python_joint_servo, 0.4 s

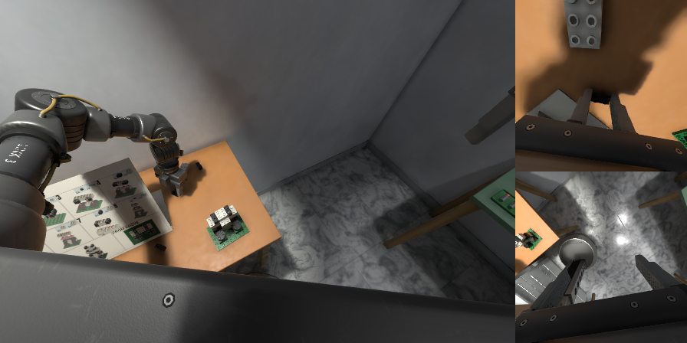R joints 159 47 -128 126 -81 44 147, 371 -350 521, 0 0 -100, 18 -98 0, 110. L joints 78 34 -123 77 -61 4 -62, 467 371 21, -23 8 -97, -31 -95 -1, 31. Torso joints 835. Camera 121 7 738, 55 6 -83, 10 -99 0
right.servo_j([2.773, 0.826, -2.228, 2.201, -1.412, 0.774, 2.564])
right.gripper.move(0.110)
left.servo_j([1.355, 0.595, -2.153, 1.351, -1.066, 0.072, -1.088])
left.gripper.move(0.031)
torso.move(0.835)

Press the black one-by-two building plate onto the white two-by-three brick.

right.servo_j([2.773, 0.827, -2.230, 2.200, -1.412, 0.773, 2.561])
left.servo_j([1.463, 0.586, -2.164, 1.629, -1.147, -0.026, -1.164])
left.gripper.move(0.000)
